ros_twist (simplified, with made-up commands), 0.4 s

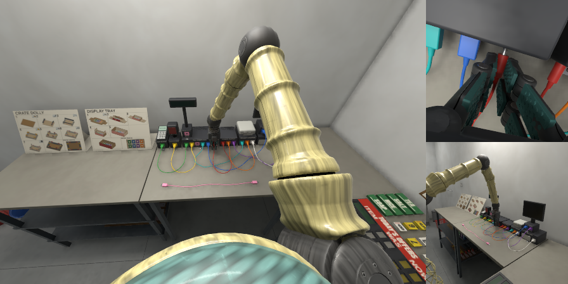R 793 -388 47, 6 -3 -100, -40 -91 0, 12. Base. Head -27 42. Camera 125 -39 762, 66 -34 -67, -46 -89 0

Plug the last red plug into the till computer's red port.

twist: {linear: {x: 0.026, y: -0.012, z: 0.002}, angular: {x: 0.00, y: 0.00, z: 0.00}}
gripper: {position: 0.006}
cmd_vel: {linear: {x: 0.000, y: 0.000}, angular: {z: 0.000}}
head: {pan: 0.00, tilt: 0.00}
